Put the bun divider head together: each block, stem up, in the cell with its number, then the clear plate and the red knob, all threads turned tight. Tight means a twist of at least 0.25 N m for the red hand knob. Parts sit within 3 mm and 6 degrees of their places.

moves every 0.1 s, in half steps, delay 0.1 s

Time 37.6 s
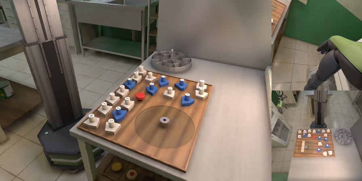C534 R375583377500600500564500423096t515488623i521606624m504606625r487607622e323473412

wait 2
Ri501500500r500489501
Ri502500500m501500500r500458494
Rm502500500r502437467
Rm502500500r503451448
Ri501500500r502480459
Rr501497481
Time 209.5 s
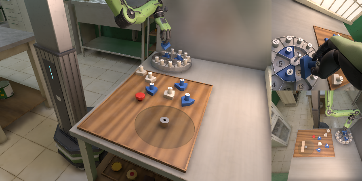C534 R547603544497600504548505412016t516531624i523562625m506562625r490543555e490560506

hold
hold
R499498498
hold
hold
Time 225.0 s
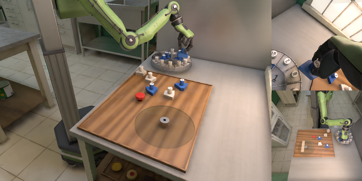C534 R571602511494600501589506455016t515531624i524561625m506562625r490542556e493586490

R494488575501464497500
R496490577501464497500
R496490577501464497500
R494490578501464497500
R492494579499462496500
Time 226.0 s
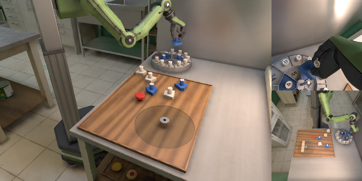C534 R567601549501600498598500518016t515531624i524561625m506562625r490542556e489591514

hold
hold
hold
B500500497
B500500489
B500500483
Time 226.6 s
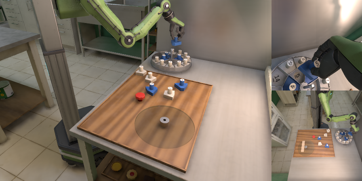C534 R567601550501600498598499519016t515531624i524561625m506562625r490542556e488591514

B500500487
hold
hold
R498512525502492499500 B500500500
R495528544503486498500
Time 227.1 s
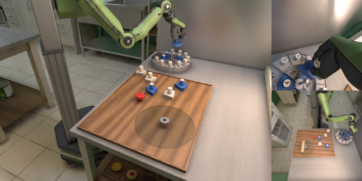C534 R568602545501600498599499517016t515531624i524561625m506562625r490542556e487592513

R496554534502488499500
R497572514
R498572501502500499500
R499556498
R500530500
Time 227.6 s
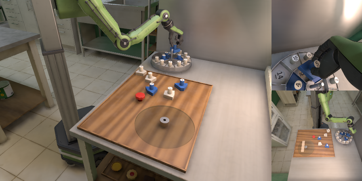C534 R567617550502600500597498523016t515531624i524561625m506562625r490542556e481596513

R498508501500500500500
hold
R500498500
R500500500
R500504500
R500510500
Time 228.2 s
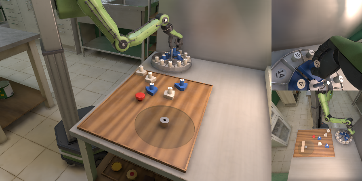C534 R567620551502600500597498523016t515531624i524561625m506562625r490542556e480596513

R502514499
R502516499
R500522500501502502500
R498526501
R500526500
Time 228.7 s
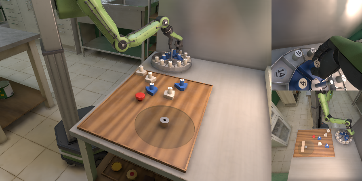C534 R567624550501600501597499522016t515531624i524561625m506562625r490542556e479597513

R499522498
R499512498
R500504500
hold
hold
